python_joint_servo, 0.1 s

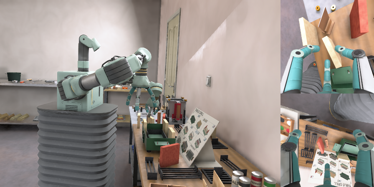R joints 109 36 -80 119 -110 125 132, 384 -139 311, 0 0 -100, 0 100 0, 142, tips 0 -82 147, 71 41 147, -71 41 147. L joints 107 71 -118 112 -150 131 16, 367 513 137, -21 45 -87, 91 41 0, 47, tips 0 32 146, 27 -16 146, -27 -15 146. Torso joints 355. Base. Camera 570 -1323 517, -15 98 -12, 99 16 4
right.servo_j([1.906, 0.635, -1.397, 2.077, -1.921, 2.181, 2.311])
right.gripper.move(0.142)
right.move_thumb(0.000, -0.082, 0.147)
right.move_index(0.071, 0.041, 0.147)
right.move_middle(-0.071, 0.041, 0.147)
left.servo_j([1.863, 1.237, -2.057, 1.947, -2.618, 2.279, 0.279])
left.gripper.move(0.047)
left.move_thumb(0.000, 0.032, 0.146)
left.move_index(0.027, -0.016, 0.146)
left.move_middle(-0.027, -0.015, 0.146)
torso.move(0.355)
base.move(0.000, 0.000, 0.000)

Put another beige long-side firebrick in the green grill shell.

left.servo_j([1.764, 1.232, -2.031, 1.934, -2.608, 2.191, 0.355])
left.move_index(0.027, -0.017, 0.146)
